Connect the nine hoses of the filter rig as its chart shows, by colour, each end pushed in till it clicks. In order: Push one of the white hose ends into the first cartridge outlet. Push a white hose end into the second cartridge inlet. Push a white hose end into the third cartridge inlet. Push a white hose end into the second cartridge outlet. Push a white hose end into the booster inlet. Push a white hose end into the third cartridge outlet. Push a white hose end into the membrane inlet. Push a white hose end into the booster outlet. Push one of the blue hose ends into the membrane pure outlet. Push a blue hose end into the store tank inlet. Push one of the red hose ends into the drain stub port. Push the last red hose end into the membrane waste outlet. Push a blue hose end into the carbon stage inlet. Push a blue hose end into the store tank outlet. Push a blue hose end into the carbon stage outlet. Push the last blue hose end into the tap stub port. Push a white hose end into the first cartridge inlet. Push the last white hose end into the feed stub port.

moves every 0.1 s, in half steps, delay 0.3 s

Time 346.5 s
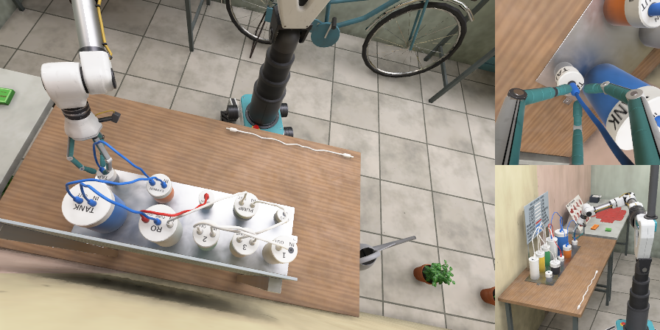C567 R411699322499593464497464407021t500484700i515509699m485509699e416605437

Rm504498500
Ri496498500m504498500
Ri496498500m504498500
Ri499500500m501500500
Rt500509497i492495496m508495496
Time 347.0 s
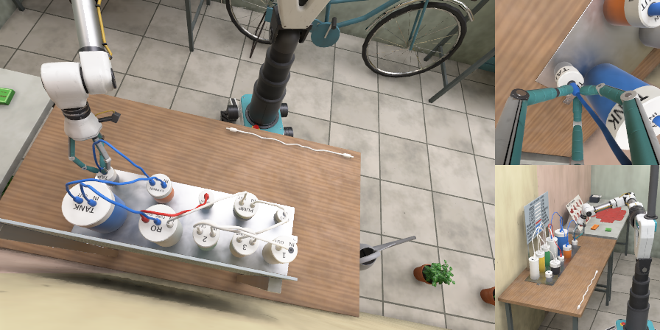C567 R411699322499593464497464407011t500485700i510505699m491505699e416605437

Rt500516494i483490492m517490492
Rt500520493i477487489m523487489
Rt500519493
R501502504
R501508506
R501514508
R501518508
R499522510
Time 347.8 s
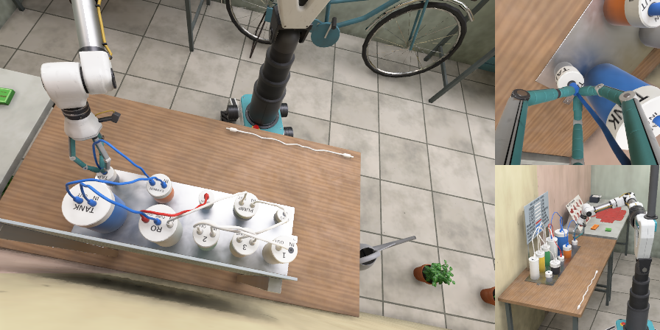C567 R411699322499593464497464407006t500489699i508504699m494504699e416605437

R499526510
R499528510
R499528510
R497528510
Rt500512496i480486491m518486491
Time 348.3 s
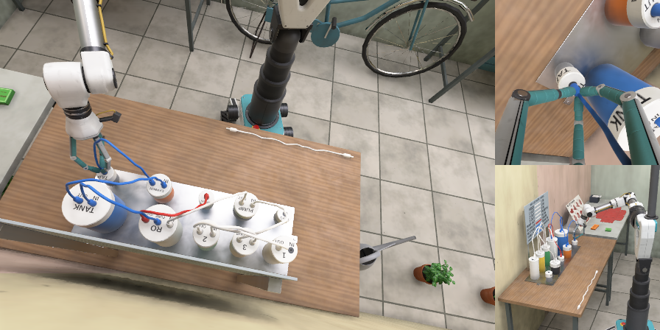C567 R411700322499593463497463407006t500490698i508506699m494506699e416605438

hold
Rt500514495i478485490m520485490
hold
hold
R500504502
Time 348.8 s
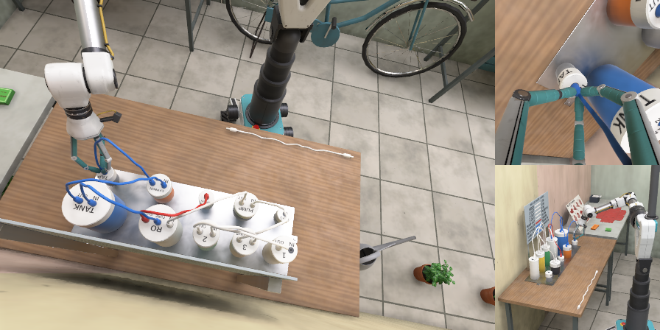C567 R411701323499593462497462407006t500492698i508507699m494507699e416605438

R502492500
R502490498t500508497i485489493m513489493
R502490500t500497500i499497498m499497498
Rt500489501i508503500m489504500
Rt500489501i510505500m487505501
Rt500491502i510505501m488506502
Rt500497501i504502501m496502501
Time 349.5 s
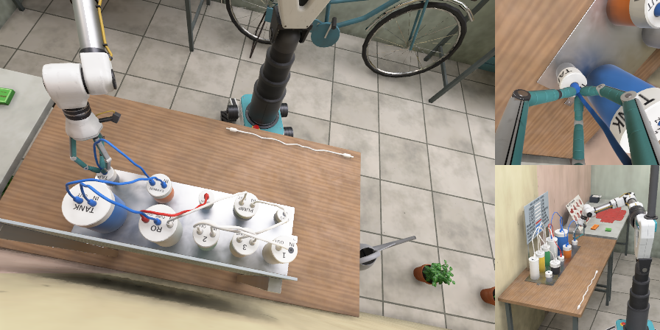C567 R411701323499593464497464407006t500490698i509506699m494505698e416605437

hold
Rt500501500
Ri499500500
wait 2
R503488512t500499500i501500500m499501500
R503476523
R506462537
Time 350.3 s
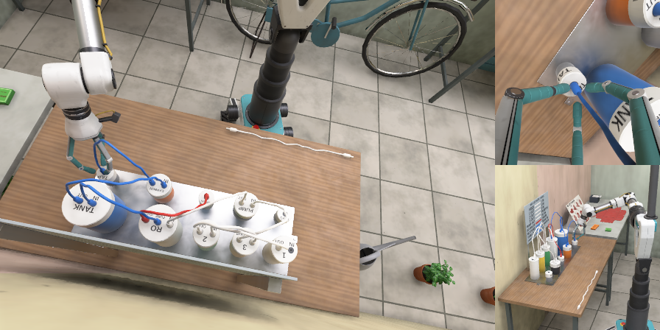C567 R411700323499593464497464407029t500479700i518511700m482510699e416605438

R510452548
R528450554504504500500
R552452555506508499500e499502542
R583462548510514499500
R608474541514520498500
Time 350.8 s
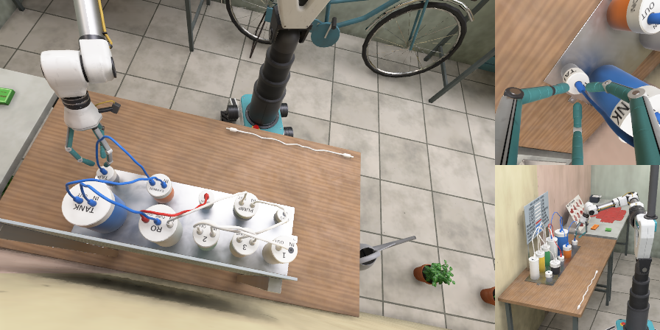C567 R411696327499593464497464407031t500478700i519511700m481511699e416604443

R627486532518524498500
R638494525521526496500
R643500520521528496500
R645504518521530495500
R645506516523532493500
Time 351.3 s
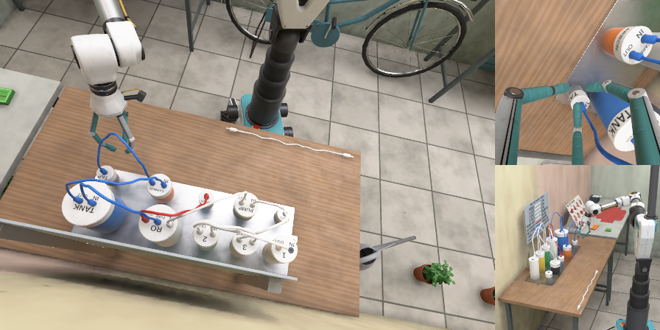C567 R430689337496596472485472405031t500478700i519511700m481511699e416604448

R645508514523534491500
R644508512525534491500
R642510509526536489500
R642512509524538489500
R642514509524538487500e535510399
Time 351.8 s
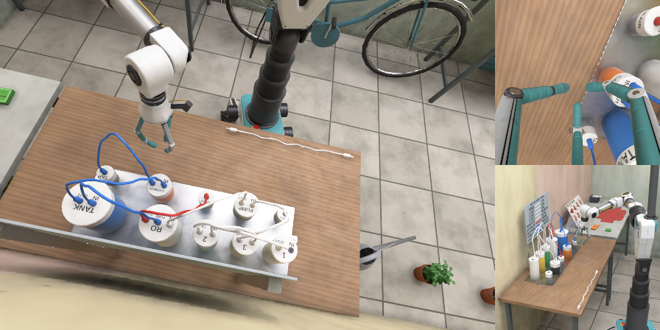C567 R459691341496599488463487408031t500478700i519511700m481511699e417605431

R642514509524538485500e538506404
R640512509522540483500e541504410
R638512509523540481500
R638512511521540480500
R638512511519540478500
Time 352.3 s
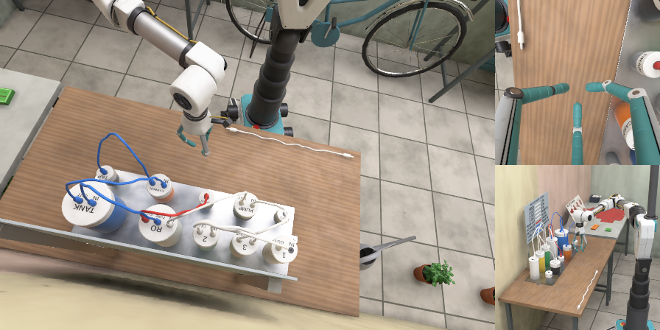C567 R488694344504600505440506420031t500478700i519511700m481511699e423608409

R638514511519540478500
R636516511517540476500
R635516513515540476500e531520460
R635516513513542473500e528524467
R637516513511540473500e528526469
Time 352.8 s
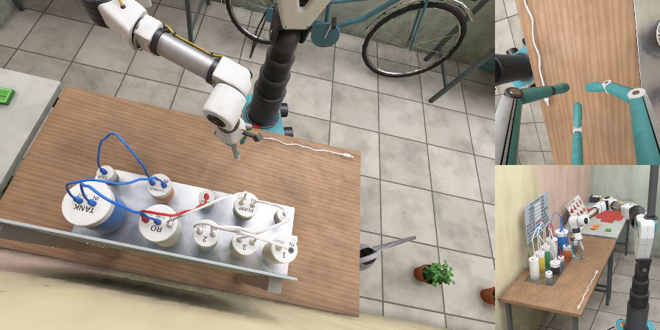C567 R517697346521596516423526442031t500478700i519511700m481511699e432610393

R637518513511540473500e528532471
R637520513509540473500e532538472
R637522515507538473500e529540475
R637522515505538472500
R637522517503536474500
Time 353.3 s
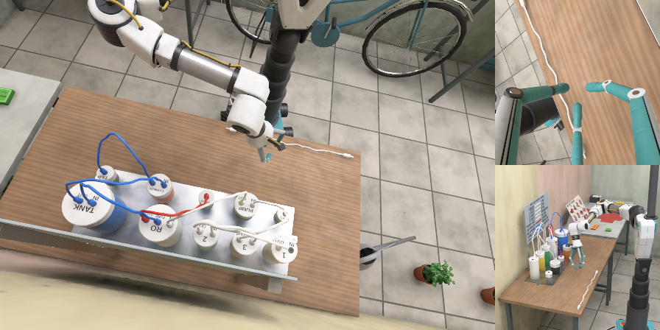C567 R546700348542589516416545469031t500478700i519511700m481511699e439615384

R633522514503534474500
R613518514503528478500
R587512511500522484500e528566499
R569508511499516488500e524590519
R559508509499512490500e525628543
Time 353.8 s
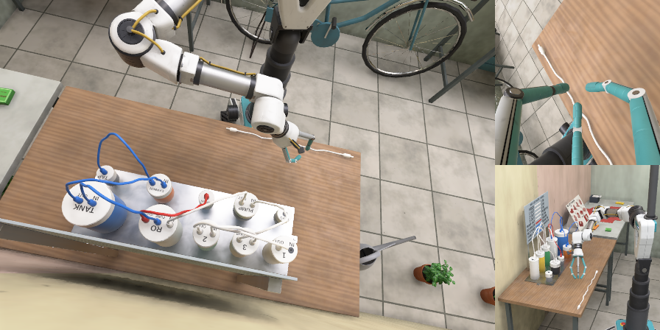C567 R572704349558581508420559490031t500478700i519511700m481511699e448626378

R555510509499512490500e535654561
R564512508499516490500e555674579
R577514510497518488500e581682593
R591518511498520486500e604678602
R601524512498522486500e622662608
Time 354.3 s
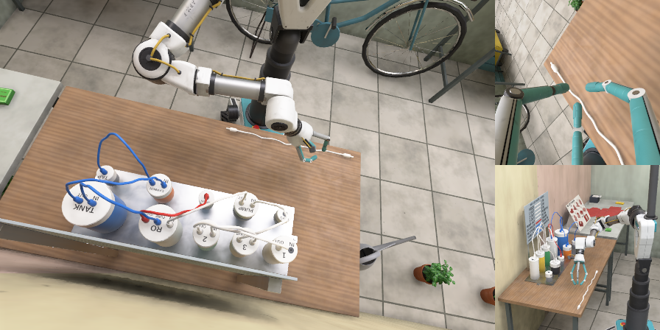C567 R589706351567575501425567500031t500478700i519511700m481511699e455646381

R607530513498524486500e632640607
R603534517497520490500e630616605
R592538519497516492500e621592601
R570536519e602568589
R550536516e578546574
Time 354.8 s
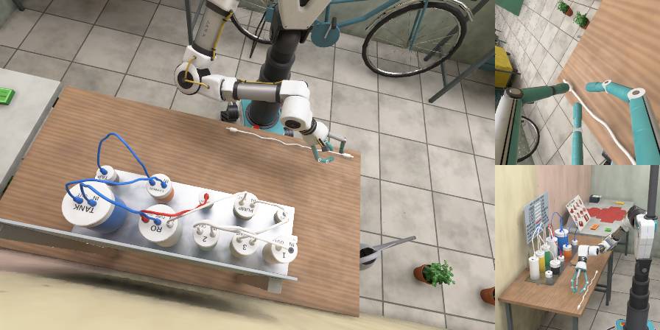C567 R609711352573568491433574510031t500478700i519511700m481511699e476681400

R529524510e548526548
hold
hold
hold
hold
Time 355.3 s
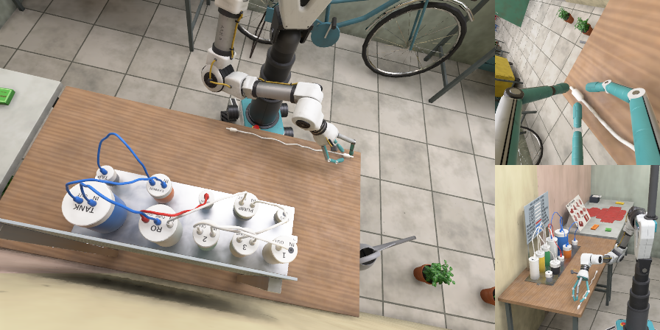C567 R621717354574565487436576513031t500478700i519511700m481511699e496694417

R517500508e520510519
R531504514498502498500e544518538
R540510519e562522554
R540516517498502498500e565520560
R531522514498502498500e554516555
R521526509e539512545
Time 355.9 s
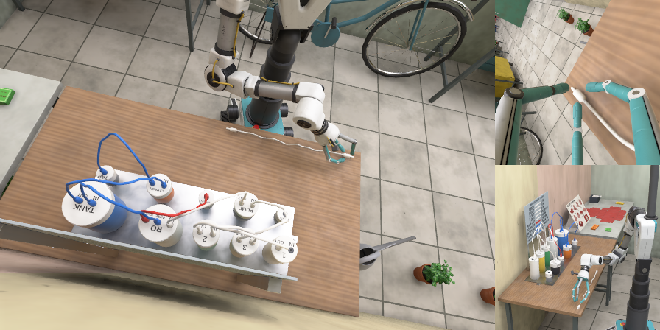C567 R623718355575565486436576512031t500478700i519511700m481511699e500696420

R511528505e526508535
R506524503t500504500i497499500m502499500e520506531
R500518502t500505500i495498500m504498500e519504528
R498516504m504498500e515504526
Rt500503499i496499499m503499499e510502519
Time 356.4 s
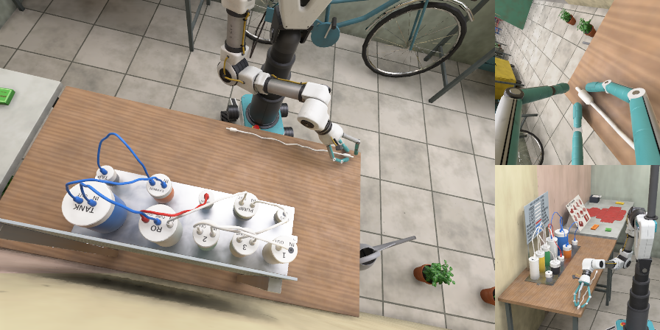C567 R628722357576564485437577513031t500478700i519511700m481511699e511699430

Rt500501500i499502501m502502501
Ri499504501m502504501
Rt500502500i498503501m502504501
Rt500505500i496502501m505502501
Rt500503499i495501499m504502499
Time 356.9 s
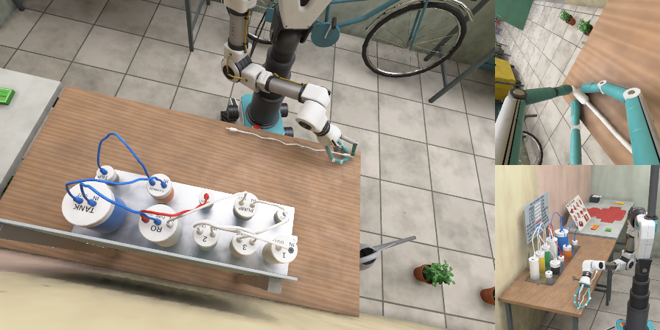C567 R628725357576563484438577512018t500484699i514504699m485505698e514700435

Rt500507497i489498497m510498497
Rt500512495i483494493m516494494
Rt500514495i481493493m519493493
Ri482493493
R500500504
R500494502t500511496
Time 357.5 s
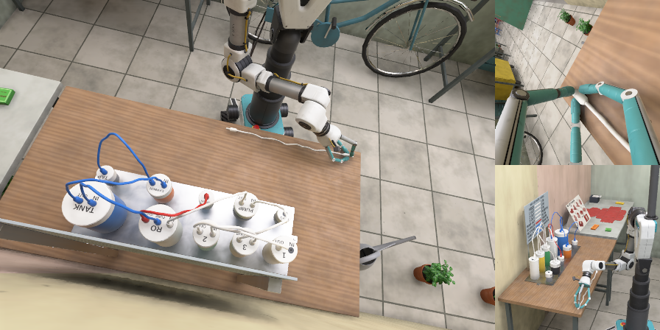C567 R628725357576563484438577512009t500489698i510503698m489503698e514700435

R500486502
R500476502
R502466502t500508498i481492493m518492493e517500506
R502462502e533500514
R502470502e532500516
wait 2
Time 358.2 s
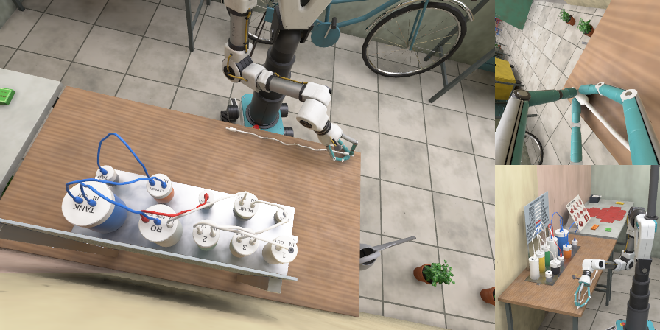C567 R628723357576564484438577513007t500493697i510503698m489504698e515700435

Ri480492491m519492492
hold
hold
hold
R502512502
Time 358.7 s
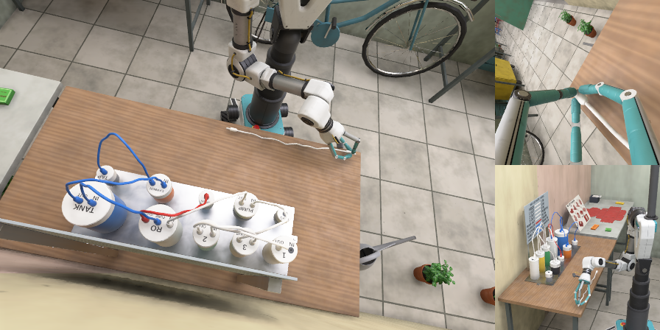C567 R628719357575564485437577513007t500492697i510503699m489503698e519700437

R502524502t500507498m520493492
R500534502
R500532502t500505499i485494494m515495495
Rt500502499i495498498m505498498
R500510502t500499500i501500500m499500500
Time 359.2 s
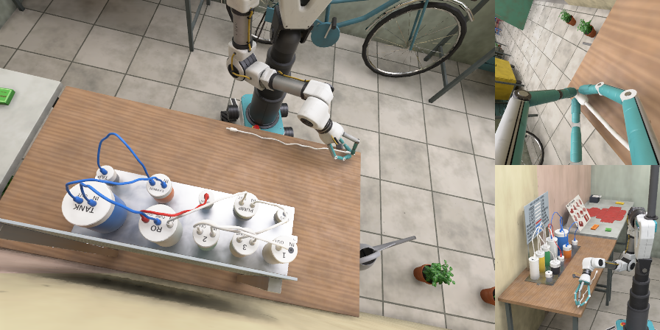C567 R628720357575564485437577513007t500492697i510503699m489503698e519700437

Rt500499500i501501500m499500500
Rt500498500i501501500m499501500
Rt500498500i501501500m498501500
Rt500493500i505504500m495504500
Rt500491501i506505500m495505500
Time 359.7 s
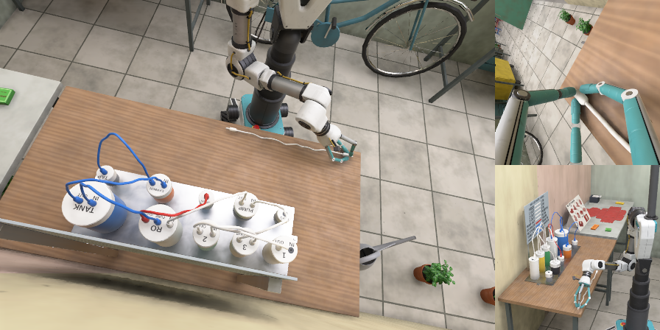C567 R628724357575564485438577513011t500491698i512504699m487504699e518700438

Rt500492501i505505500
Rt500495501i504505501m498505501
Ri504506501m498505502
R502492502m498505502
R500484502t500499501i504506502m497506502
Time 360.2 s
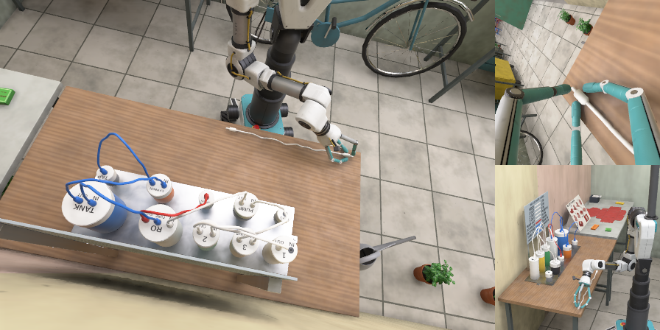C567 R628724357576564485438577513025t500481699i516507698m483507698e518700438

R496474500i504506502
R488466497
R479468491i499499500m500499500
R471476490i498497499m501498499
R471484490
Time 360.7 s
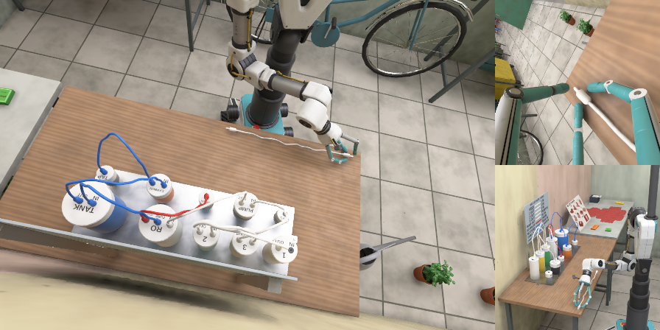C567 R627722357575564485437577513034t500478700i521514700m480513700e518700438

R475488491
R485494494i499499500m500499500
R492496497m500499500
hold
hold
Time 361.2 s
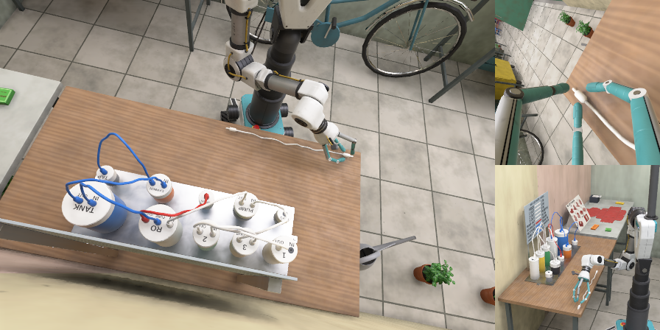C567 R622718355575564484437577513031t500478700i519512700m481511699e516700436

hold
R515502508e500500496
R529506514500498500500e508500499
R538512517
R538516517
R529522514500498502500
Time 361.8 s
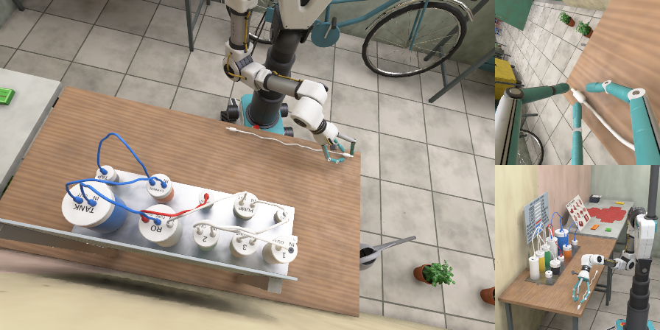C567 R622718355575564485437577513031t500478700i519511700m481511699e515700436

R519526510
R509526505
R504522502
R502514502
hold
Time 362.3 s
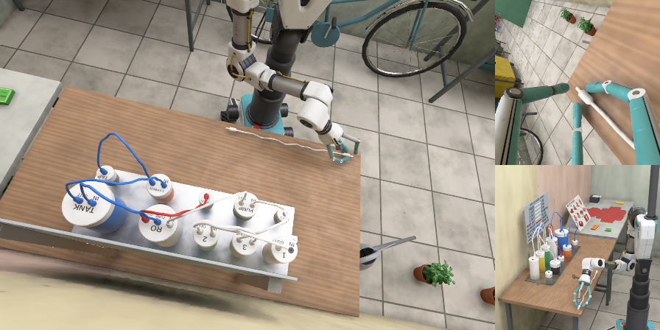C567 R628721357575564486437577512031t500478700i519511700m481511699e518700436

R502506502500500500500
Rm500503501
Ri501503501
Ri501504501m500504501
R500506502t500505500i496500501m504500501
